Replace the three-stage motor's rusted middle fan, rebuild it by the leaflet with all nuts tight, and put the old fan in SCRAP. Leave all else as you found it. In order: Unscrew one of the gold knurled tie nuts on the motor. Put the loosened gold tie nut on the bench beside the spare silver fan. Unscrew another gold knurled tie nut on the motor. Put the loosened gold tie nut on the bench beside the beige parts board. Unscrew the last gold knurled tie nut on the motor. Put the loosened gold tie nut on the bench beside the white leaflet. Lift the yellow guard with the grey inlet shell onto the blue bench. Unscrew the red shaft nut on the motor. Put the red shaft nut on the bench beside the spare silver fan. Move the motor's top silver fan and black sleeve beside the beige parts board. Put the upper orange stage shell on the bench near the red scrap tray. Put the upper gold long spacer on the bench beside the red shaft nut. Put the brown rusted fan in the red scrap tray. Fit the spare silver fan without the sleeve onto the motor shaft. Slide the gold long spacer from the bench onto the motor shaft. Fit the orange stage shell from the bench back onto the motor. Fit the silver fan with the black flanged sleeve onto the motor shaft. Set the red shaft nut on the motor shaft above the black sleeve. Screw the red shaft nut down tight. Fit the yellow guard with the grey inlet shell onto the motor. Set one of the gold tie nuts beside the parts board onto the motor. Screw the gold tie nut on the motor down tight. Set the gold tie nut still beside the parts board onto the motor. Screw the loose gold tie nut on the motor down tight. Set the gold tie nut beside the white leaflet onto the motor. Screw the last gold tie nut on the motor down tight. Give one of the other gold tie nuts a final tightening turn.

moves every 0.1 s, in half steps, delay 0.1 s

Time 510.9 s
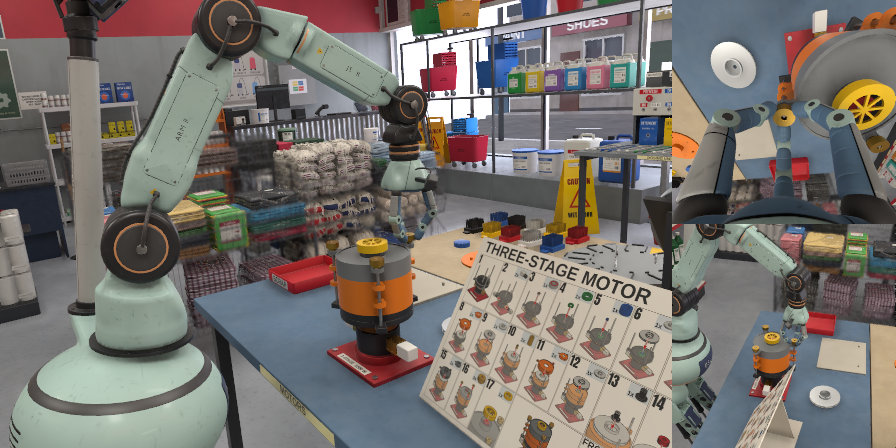C514 R532569513500600500400500506021t500482647i516510646m483509647e459469484

R500500500500586500500
R500500500500608500500t500497500
R500500500500616500500m499501500
R500500500498618501500t500499500i501501500m499501500
R500500500498620501500
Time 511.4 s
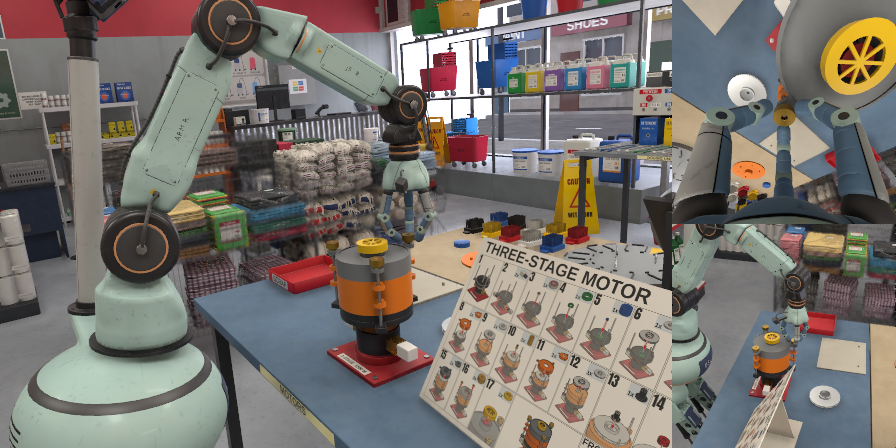C514 R532569513500600500442500581031t500476647i520512646m480511647e459469484

R500500500500618500500
R500500500500618500500
R500500500500618500500
R500500500500620500500
R500500500500618500500
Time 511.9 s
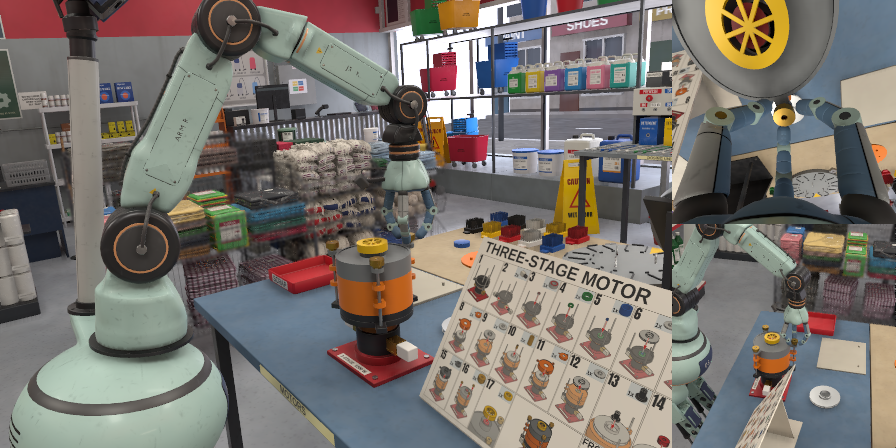C514 R532569513500600500548500588032t500476647i521512646m479512647e459469484

R500500500500616500500
R500500500500618500500
R500500500500620500500
R500500500500620500500
R500500500500616500500
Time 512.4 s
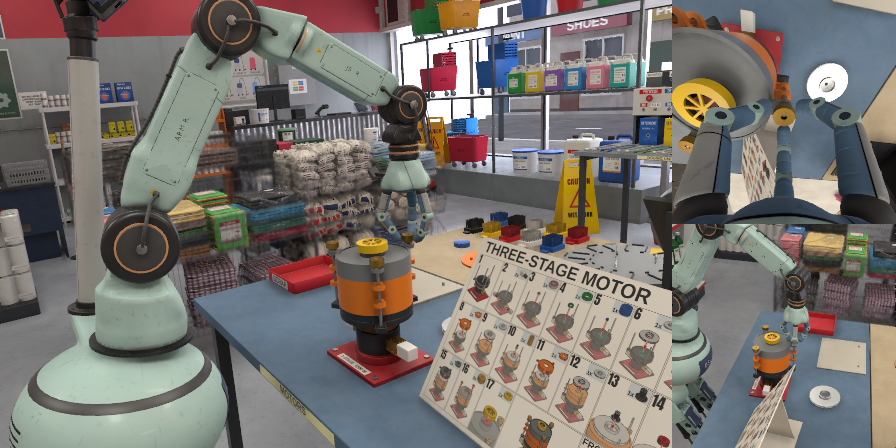C514 R532569513500600500600500495032t500476647i521512646m479512647e459469484

R500500500500618500500
R500500500500618500500
R500500500500618500500
R500500500500620500500
R500500500500618500500
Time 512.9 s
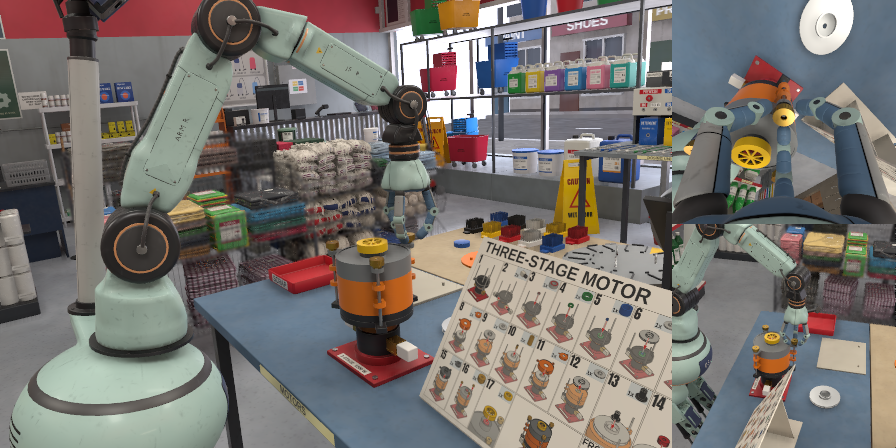C514 R532569513500600500549500413032t500476647i521512646m479512647e459469484

R500500500500618500500
R500500500500614500500t500505500i496498500m505498500
R500500500500598500500
R500500500500570500500t500506500i496498500m505498500
R500500500500512500500t500506500i496497500m505497500
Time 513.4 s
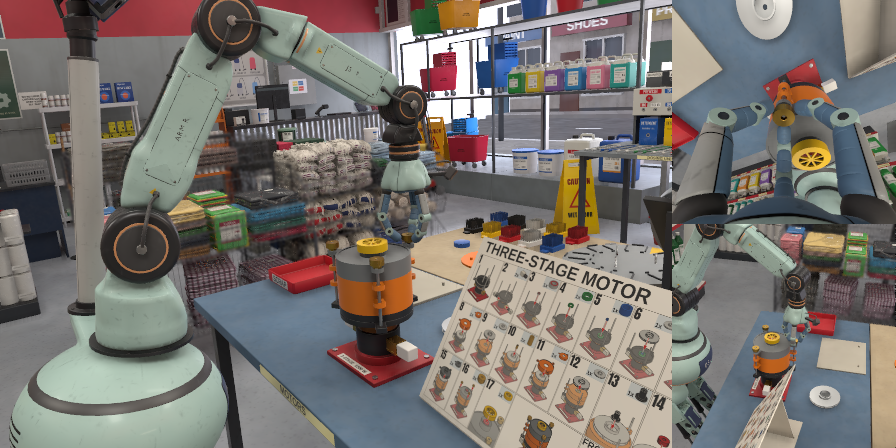C514 R532569513500600500448500414026t500479647i518511646m482511647e459469484

R500500500500454500500t500501500i496497500m500499500
R500500500500414500500t500502499i499499500m502498499
R499500498500392500500t500508496i493495496m510495495
R500500500500382500500t500515493i486491491m518491490
R500500500500382500500t500519491i481488488m522489487
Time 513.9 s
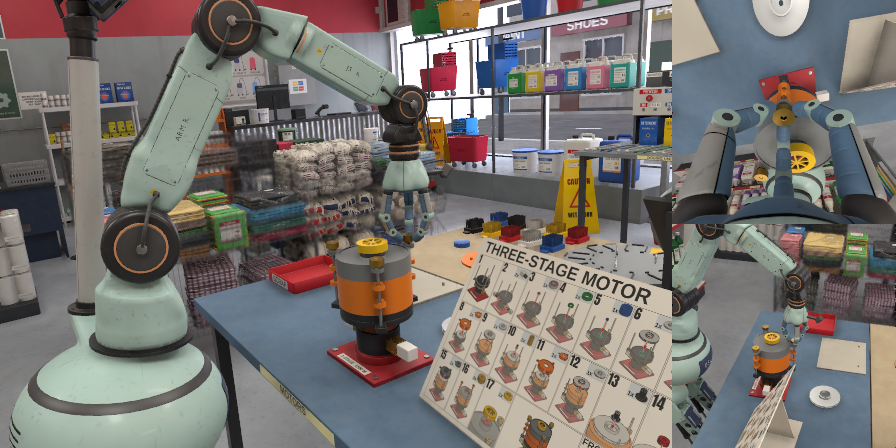C514 R532569513500600500502500400021t500481647i516509647m484509647e459469484

R500500500500384500500t500518491
R500498500500382500500
R500498500500380500500
R502498499502380499500
R502498499503382500500
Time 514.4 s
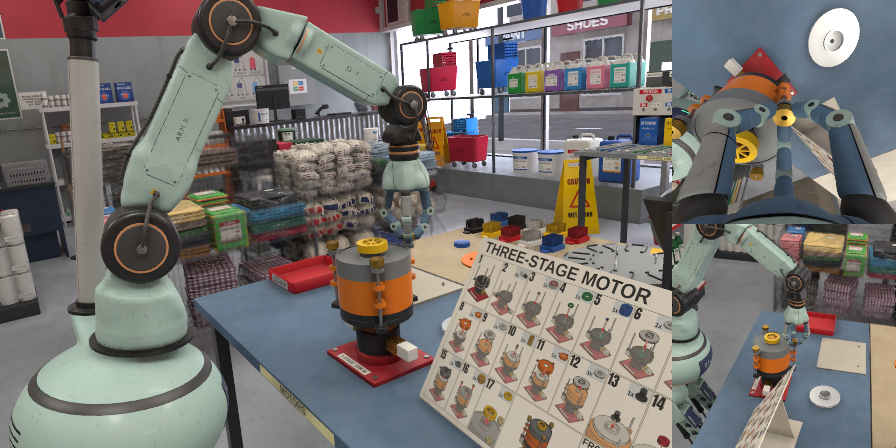C514 R532569513500600500585500448019t500483647i515509646m485509646e459469484

R502498499500380500500
R500498500500382500500
R500498500500380500500
R500498500500380500500
R500498500500382500500
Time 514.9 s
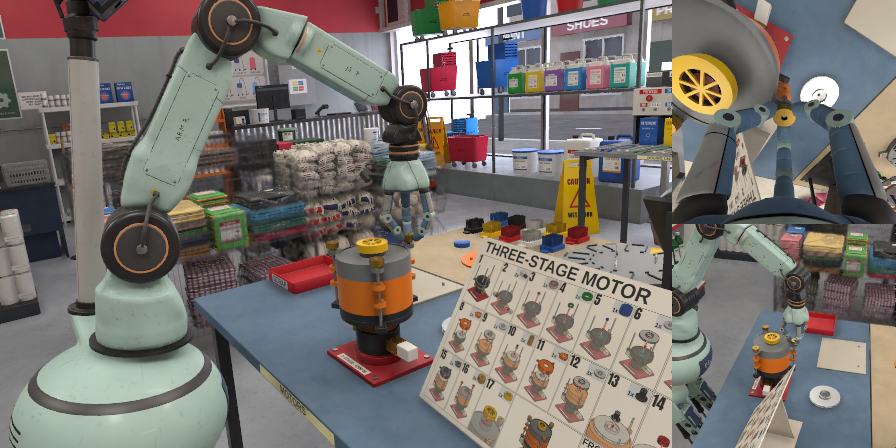C514 R532569513500600500584500554019t500483647i515509646m485509646e459469484

R500498500500382500500
R500498500500382500500
R500498500502382499500
R500498500502382499500
R500498500500380500500
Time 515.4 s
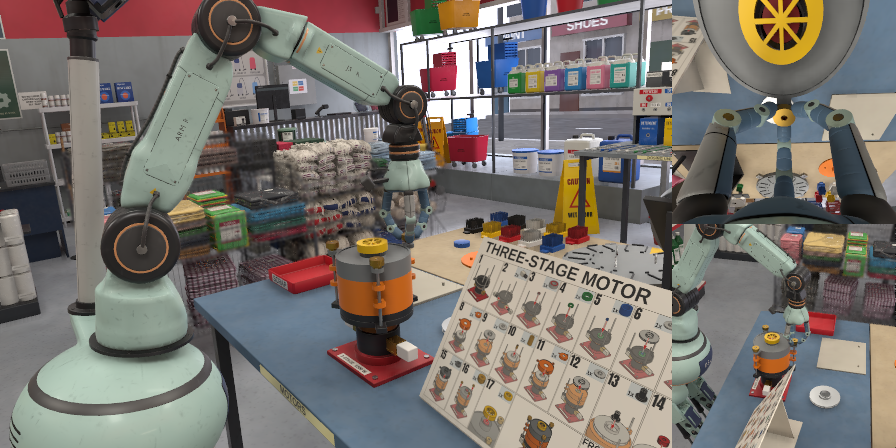C514 R532569513500600500478500597019t500483647i515509646m485509646e459468483

R500498500500380500500
R500498500500380500500
R500498500500386500500
R500496500500402500500
R500494500500424500500
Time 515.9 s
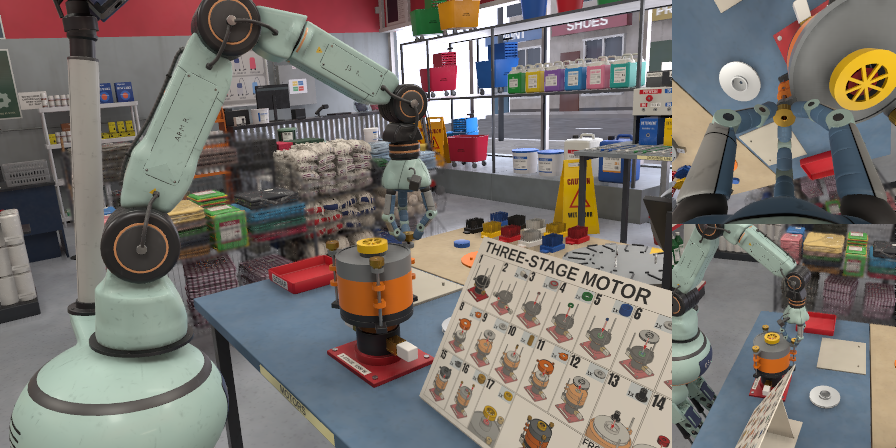C514 R532569513500600500406500534019t500483647i516509646m485509646e459469484

R499496498500458500500
hold
R500500500500498500500t500514493i484490490m517491491
Rt500512495i487492493m514492493
R500498500
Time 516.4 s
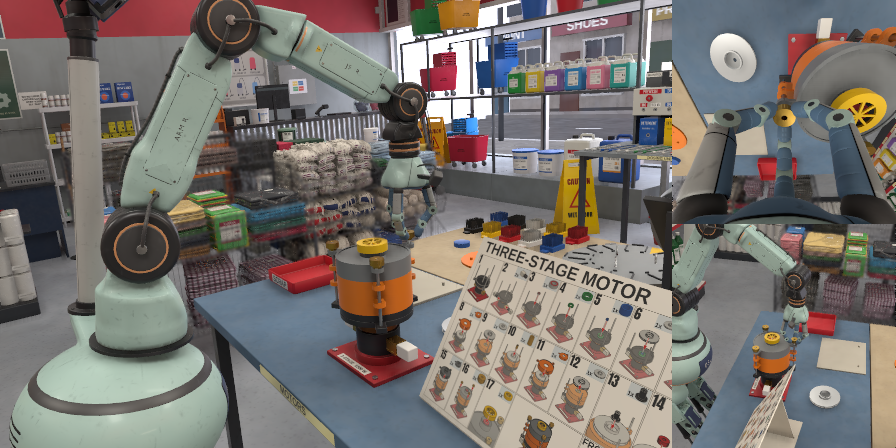C514 R532568513500600500400500498019t500483647i516509646m485510646e458468483

R500488500
R501476502500502500500i486492492
R508470514500512500500
R519470531500524500500
R537482555500546500500
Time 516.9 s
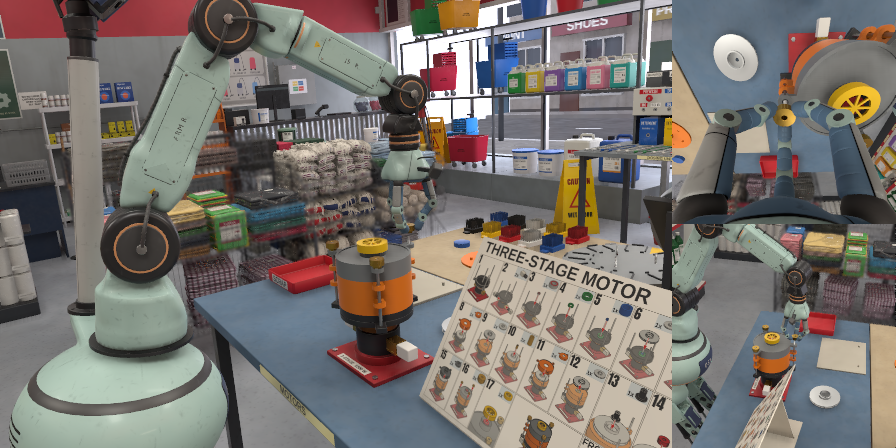C514 R532564514500600500400500502020t500483647i516509646m485510646e458468483

R550498575500566500500t500513494i485492492m515491492
R554512584500578500500t500514493i483491490m516490491
R556522586500582500500t500516492i481489489m518489489
R555538581500584500500i480489488m519488488
R550552575500584500500
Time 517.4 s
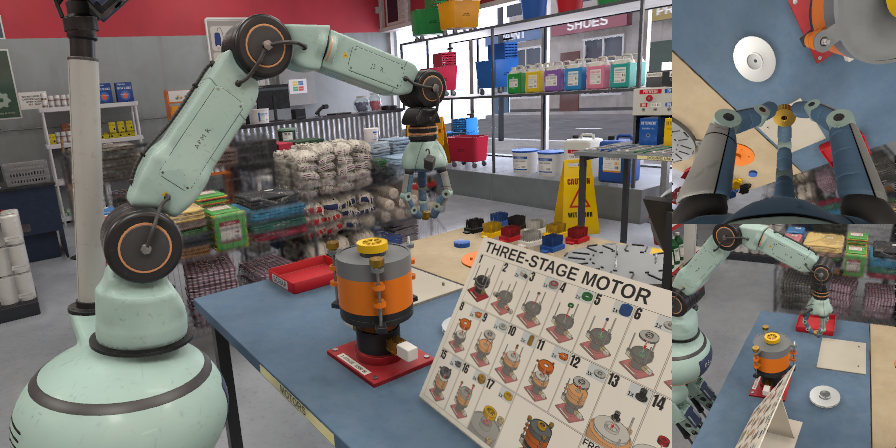C514 R547565536499600499424500565019t500483647i515509646m485510646e474484497

R544566567502584499500
R539578558500586497500
R532586548500584497500
R526594541502584499500
R520598530502584499500
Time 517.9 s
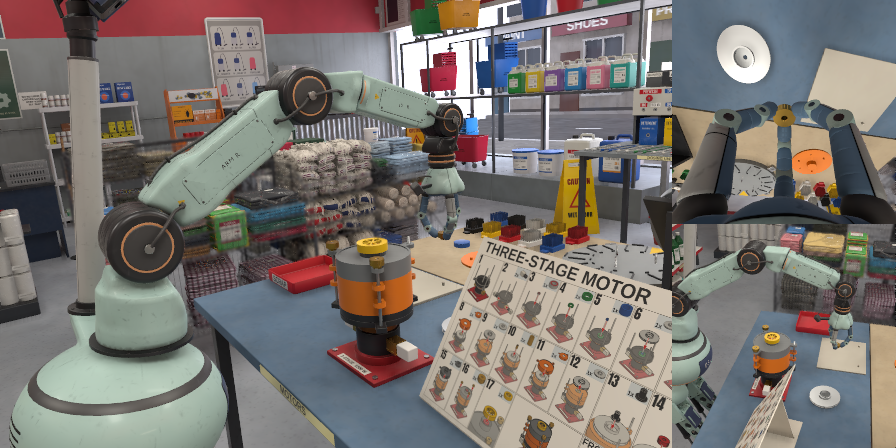C514 R557585552500600499494501600019t500483647i515509646m485509646e487505508

R517602522502586499500
R512604516500586500500
R507602512500582500500
R504592509500574497500
R502578503500564497500
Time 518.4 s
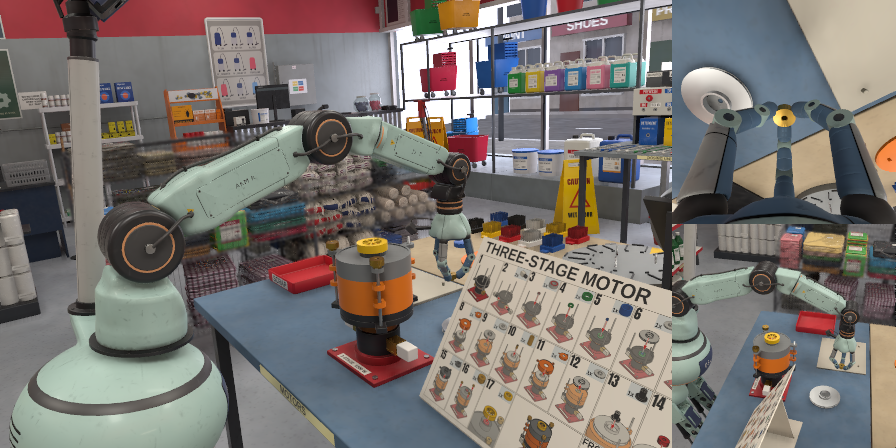C514 R560613558499600500566501575019t500483647i515509646m485509646e493522513

R500558500500542500500
R502538499500520500500
R500526500t500514493i484490490m517491491
R500518500t500509496i490494495m511494495
Rt500503499i496498499m504498499
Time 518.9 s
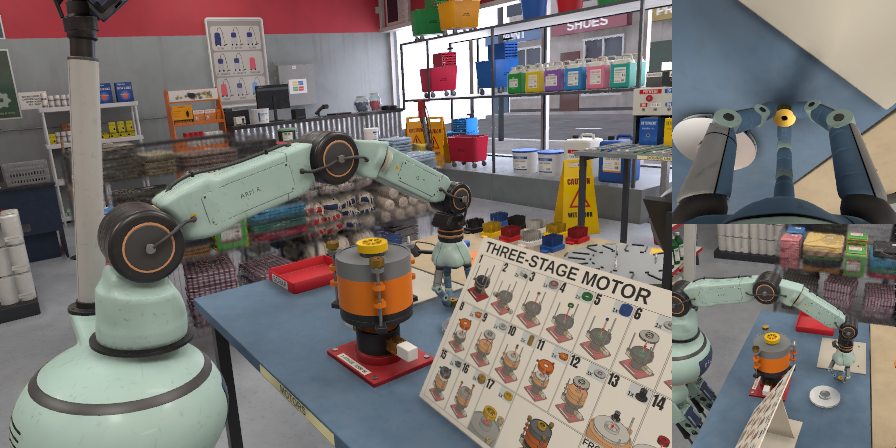C514 R561626558500600500584500555019t500483647i516509646m485510646e494529514

Rt500499500i500501500m499500500
Rt500497500i502502500m497501500
Rt500495499i504502499m496502499
Rt500492499i507504499m493503499
Rt500494500i505502500m495502500
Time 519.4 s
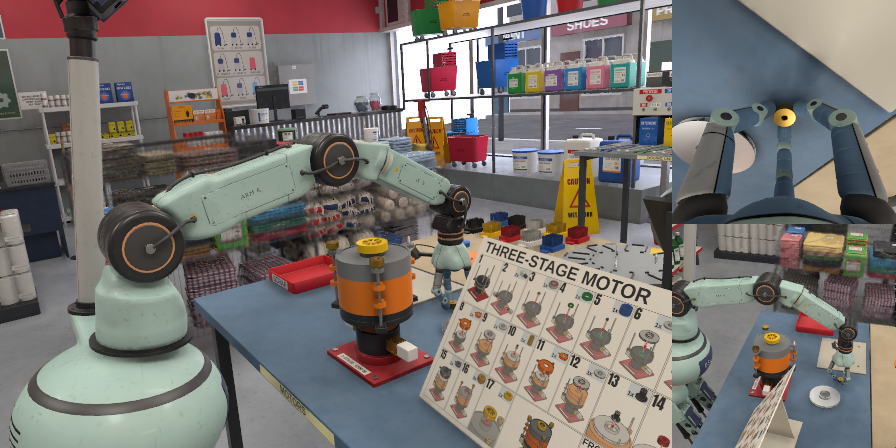C514 R561626558500600500584500555027t500479646i519511646m482511646e494529514

Ri503501501
hold
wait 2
R500486500
R500468500500502500500i501500500m499501500
R499440498500510500500
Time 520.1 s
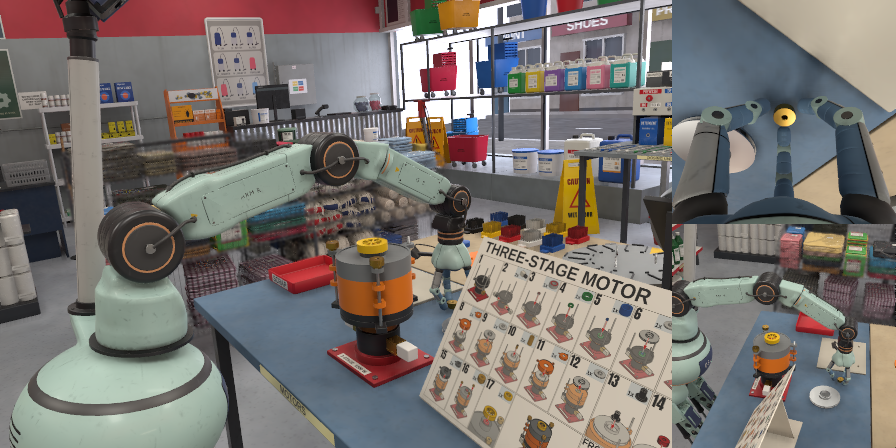C514 R561624558500600500584500555036t500474647i523513647m478513646e494527513

R496414498500520500500
R491400494500542500500
R484394489500564500500
R475394484501578502500
R469398479500586503500
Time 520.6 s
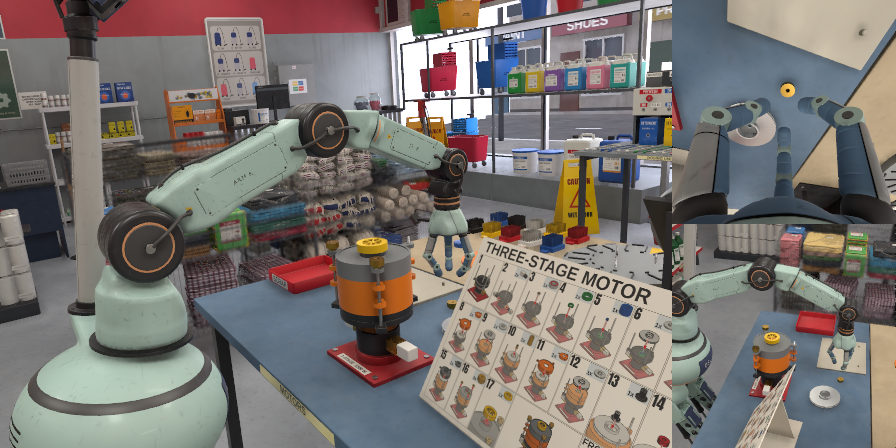C514 R559602557501600500597499526038t500473647i524513647m477514647e489512511

R458402472498588501500
R449410466498588501500
R438420459498588501500
R431428452498588501500
R424440447498586501500
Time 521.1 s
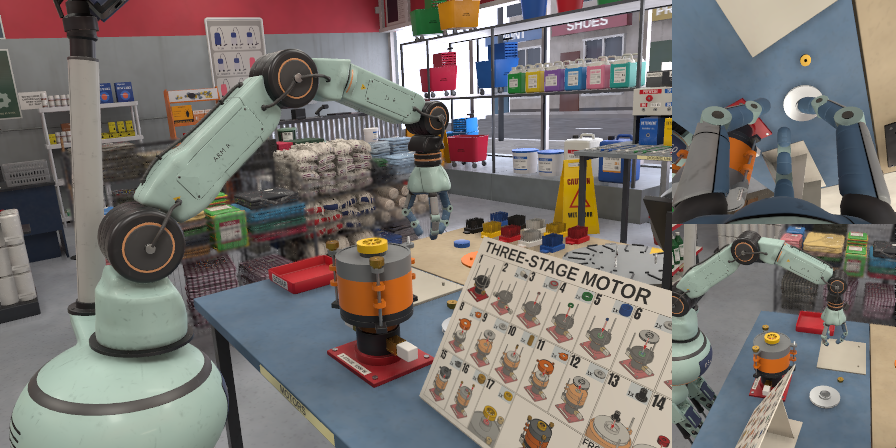C514 R546576548500600500584500446038t500473647i524513647m477514647e476488502

R417452445498588501500
R413464443498588501500
R411470440500588503500
R411480440500588503500
R410488438498588501500
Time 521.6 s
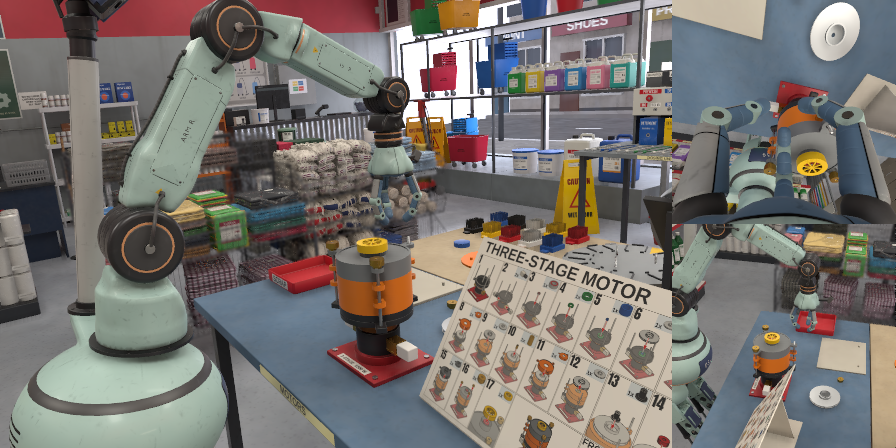C514 R522563531500600501509501400038t500474647i524513647m477514647e451466486

R410494438498584501500
R410496438498580501500
R421498447498560501500
R436500456498538501500
R457502470498518501500
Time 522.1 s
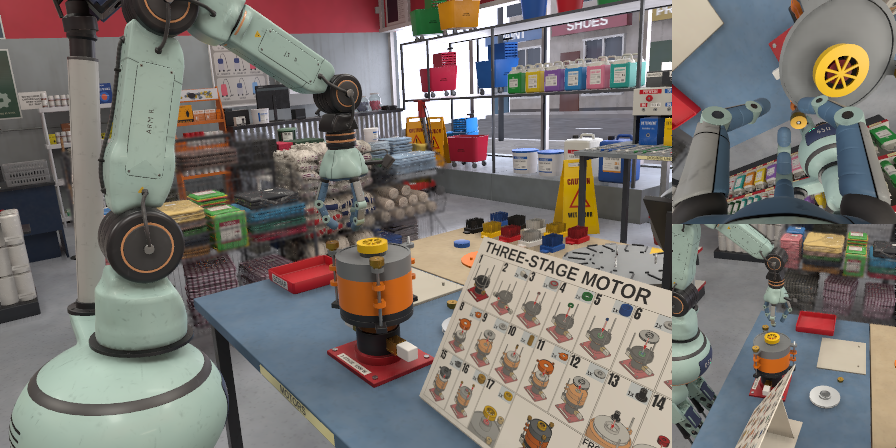C514 R500562516501600500448501415038t500474647i524513647m477514647e434459475

R474502482
R488500491
hold
hold
hold
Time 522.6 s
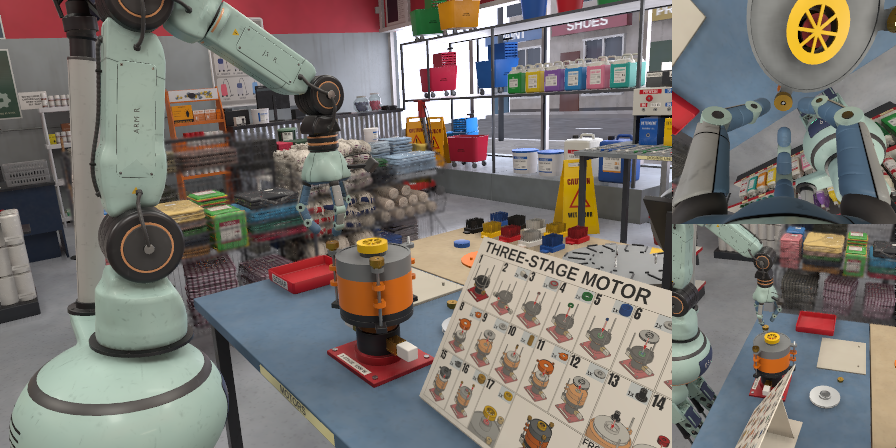C514 R493562511500600500441500419038t500474647i524513647m477514647e428457472

hold
R500510500
R500522500
R501530502
R501534502t500505500i495498500m504497500
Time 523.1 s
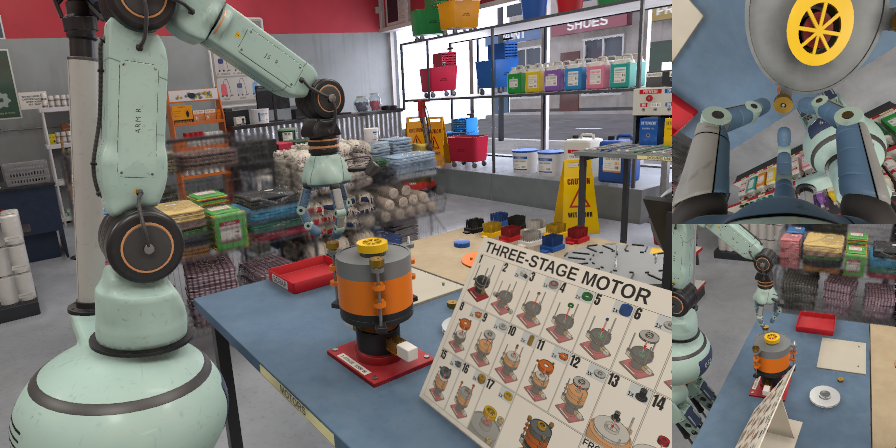C514 R493565511500600500441500419038t500474647i524513647m477514647e430458473

R500530500
R500520500t500505500i495498500m504497500
R500508500t500505500i495497500m504498500
R500502500t500505500i495497500m504498500
Rt500505500i495497500m504498500
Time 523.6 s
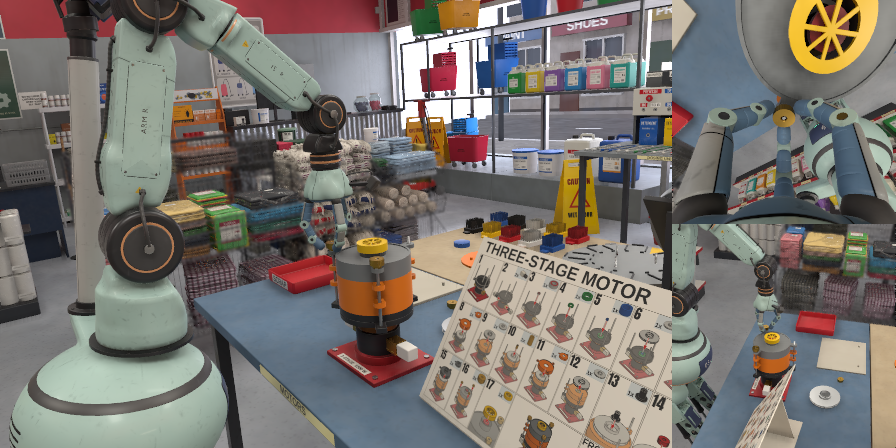C514 R494570512500600500441500419025t500480647i518510647m481511647e432458474

Rt500500499i499499500m504497500
Rt500502499i498498499m501499500
R500500500500498500500t500511495i487492493m512493494
R500500500500484500500t500520491i477487486m521488487
R500500500501468502500
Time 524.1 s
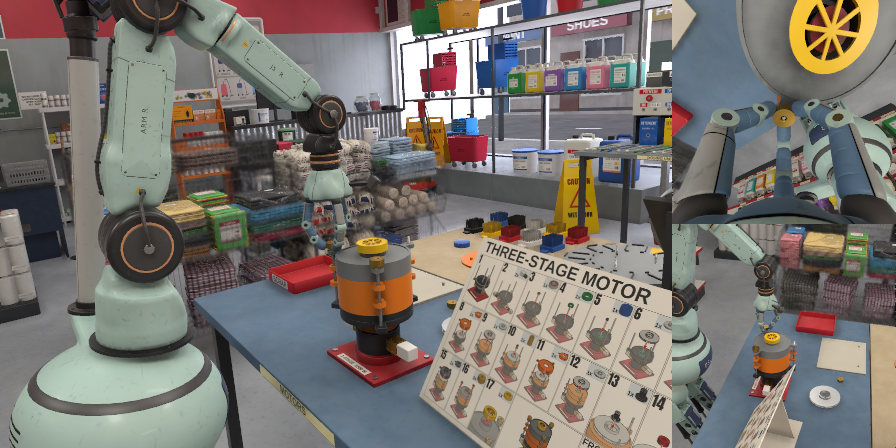C514 R494570512500600500443500418021t500482647i516509647m484509647e432458474

R500500500501450502500i479487487
R500500500500444500500
R500500500500462500500
R499500498500486500500
hold
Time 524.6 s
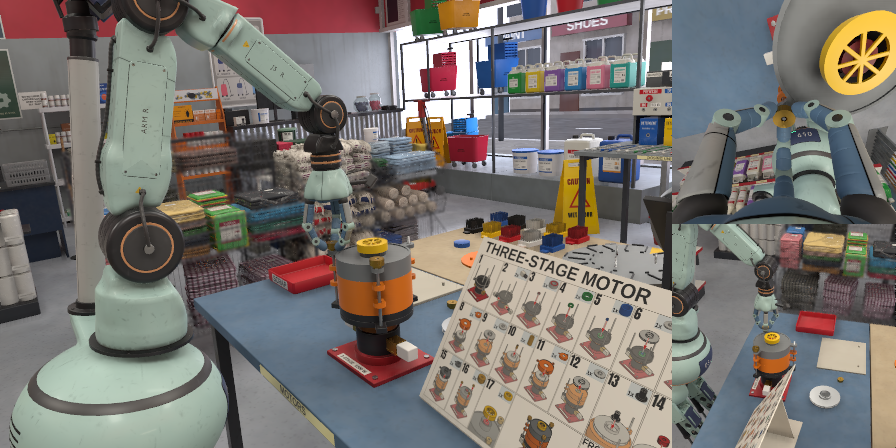C514 R494571512500600500477500403019t500483647i515510647m484509646e432458474

hold
R500500500500470500500t500519490i478485485m522488486
R500500500500438500500i477485484m523488485
R500500500500414500500t500517491i480486486m521489487
R500500500500398500500t500513494i485489491m516492491
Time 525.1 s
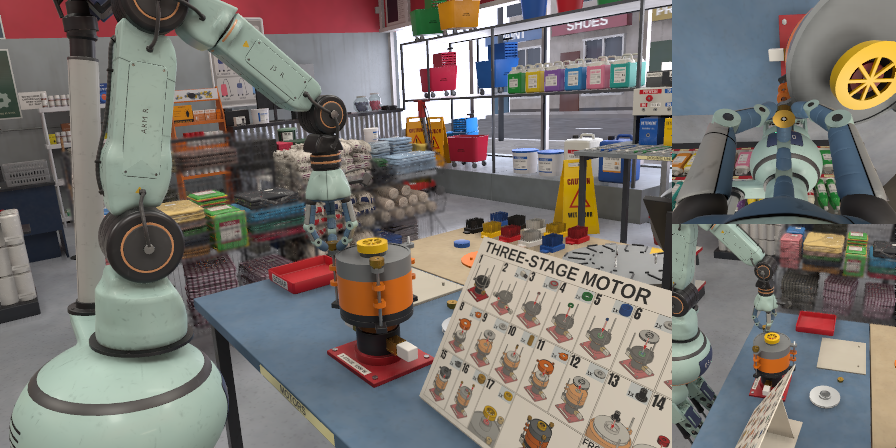C514 R494571512500600500508500400019t500483646i515509646m485509646e432458474

R500500500502390499500i484489491
R500500500503390500500t500515493i482488489m518491490
R500500500500390500500t500516492i480487488m520489488
R500500500500390500500t500517492i479486487
R500500500500390500500
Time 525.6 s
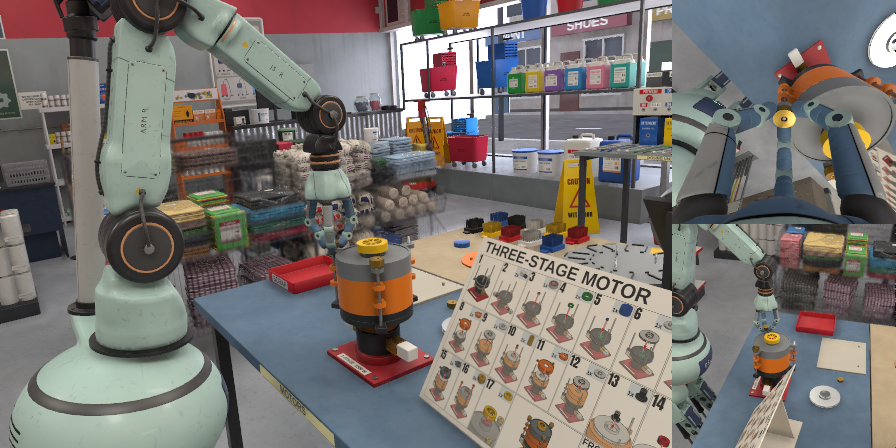C514 R494570512500600500594500465019t500483646i515509647m485509646e432458474

R500500500500390500500
R500500500500390500500i480487487
R500500500500390500500
R500500500500390500500
R500500500500390500500
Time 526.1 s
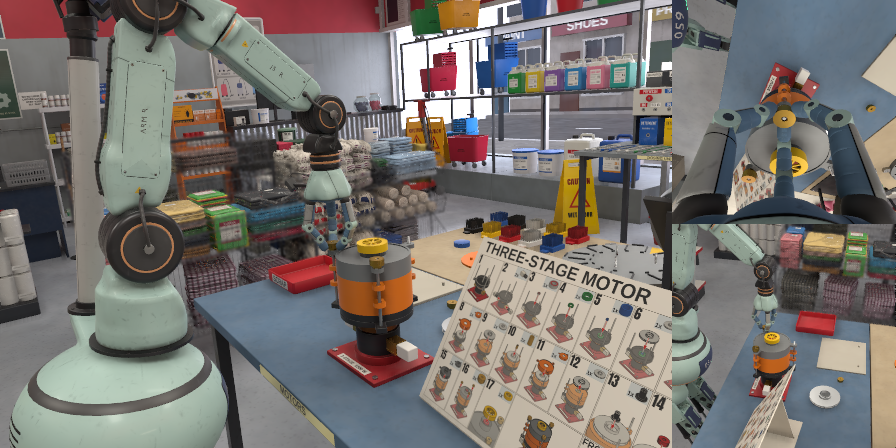C514 R494570511500600500578500563019t500483647i515509647m485509646e432458474

R500500500500388500500
R500500500500388500500
R500500500500390500500
R500500500500390500500
R500500500500388500500
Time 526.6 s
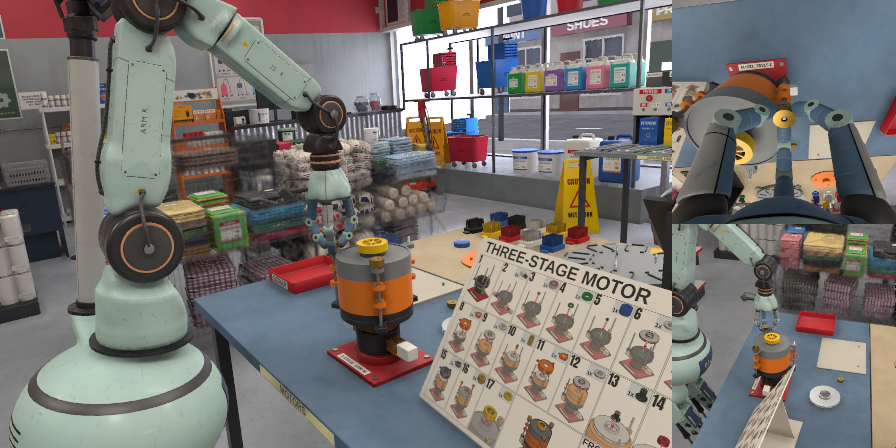C514 R494570511500600500485500599019t500483647i515509647m485509646e432458474

R500500500500390500500
R500500500500390500500
R500500500500388500500
R500500500500388500500
R500500500500392500500t500512494i485490491m515491491
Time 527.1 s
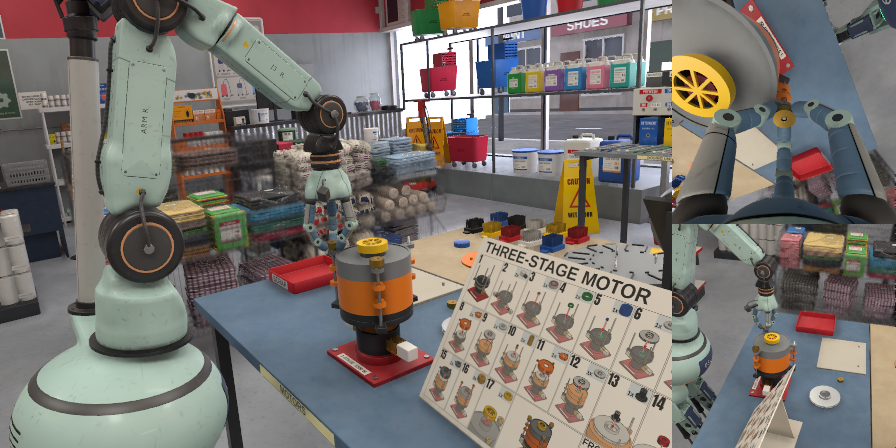C514 R494570512500600500411500546019t500483647i515509647m485509646e432458474

R500500500500406500500t500504499i495496498m505497498
R500500500500430500500t500499500i501500500m499501500
R500500500500486500500t500497500i503501500m498502500
R500500500500544500500t500495500i504502500m496503500
R500500500500586500500t500494500i505503500m495503500
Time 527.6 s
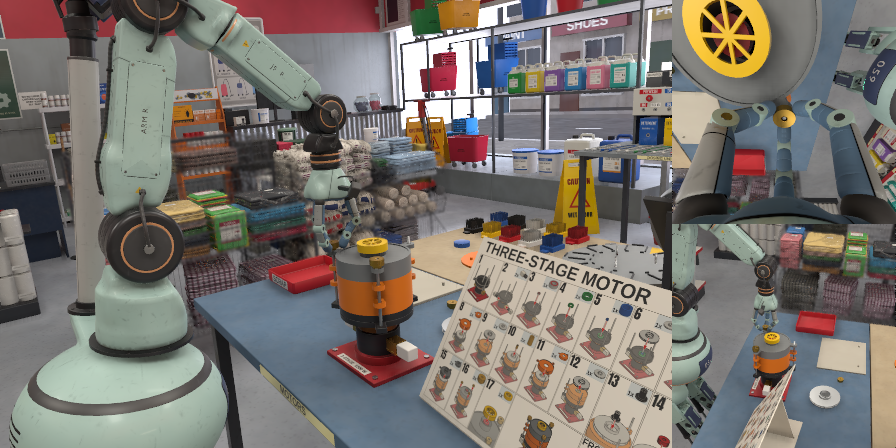C514 R494570512500600499400500498024t500480647i518510647m483511647e432458474

R500500500500610500500t500496500i504502500m496502500
R500500500500618500500i502501500m498501500
R500500500500616500500
R500500500500620500500
R500500500500620500500
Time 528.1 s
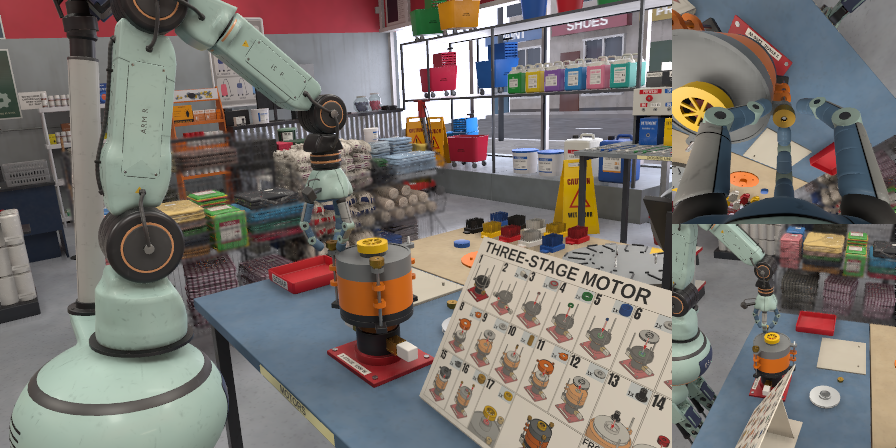C514 R494570512500600500457500590034t500475647i521512647m479513647e432458474

R500500500500618500500
R500498500500618500500
R500498500500618500500
R500500500500618500500
R500500500498620501500
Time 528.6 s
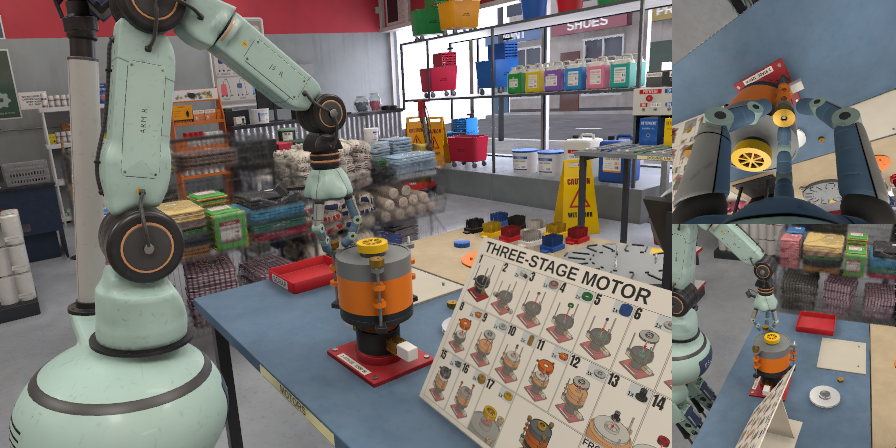C514 R494570512500600500553500585034t500475647i521512647m479513647e432458474

R500500500498618501500
R500500500500618500500
R500500500500618500500
R500500500500620500500
R500500500500618500500
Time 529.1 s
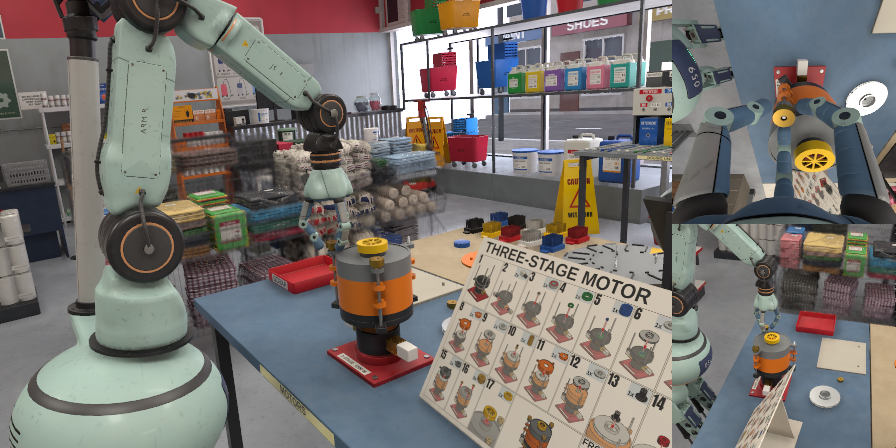C514 R494570512500600500598500479034t500475647i521512647m479513647e432458474

R500500500500618500500
R500500500500620500500
R500500500500620500500
R500498500500620500500
R500498500498618501500
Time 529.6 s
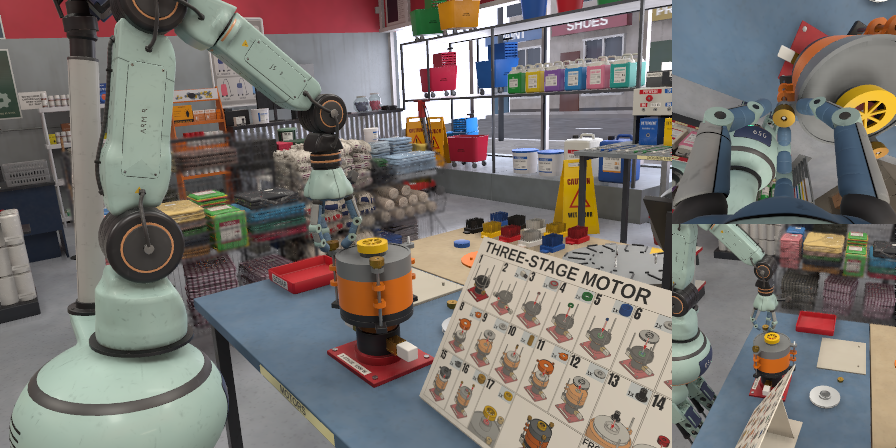C514 R494570512500600500534501406034t500475647i521512647m479513647e432458474

R500500500498614501500t500506500i495497500m504497500
R500500500499598498500
R499500498499570498500t500506500i495497500m504497500
R497500500500514500500t500506500i495497500m504497500
R500500500500456500500t500501500i495497500m504498500
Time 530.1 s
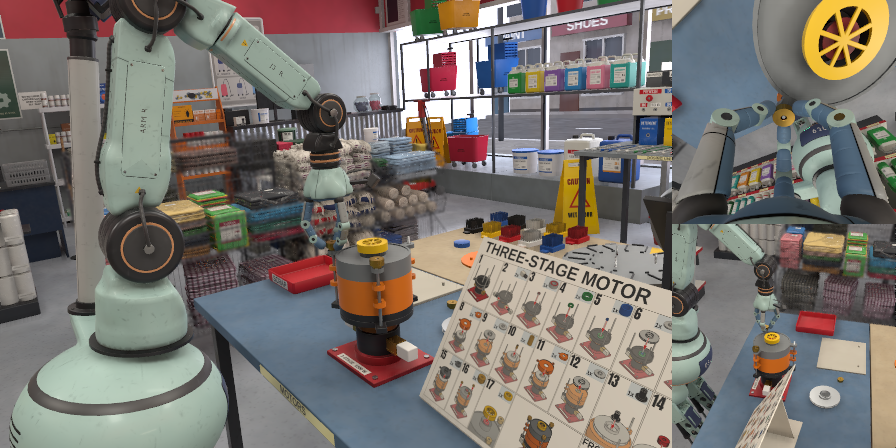C514 R494570512500600500455500410023t500481647i517510647m483510647e432458474

R500500500500412500500i499499499m505498500
R500500500500392500500t500506497i494496496m506497497
R500500500500384500500t500513494i487491492m513493493
R500500500500380500500t500519491i479487488m519490488
R500500500501382502500t500519491i479487487m520489488
